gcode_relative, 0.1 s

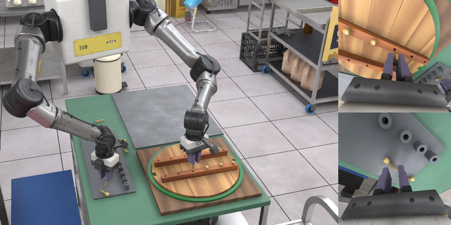R 422 -142 891, 0 0 -100, 88 48 0, 20. L 580 152 960, 0 0 -100, 0 -100 0, 11. Base. Camera 1705 -666 1982, -73 46 -51, 52 85 1

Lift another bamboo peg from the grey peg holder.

T1 G91 G1 X0.3 Y-1.6 Z-0.1 A0.0 B0.0 C7.6 S19.7
T2 G91 G1 X0.0 Y0.0 Z0.0 A0.0 B0.0 C0.0 S0.5
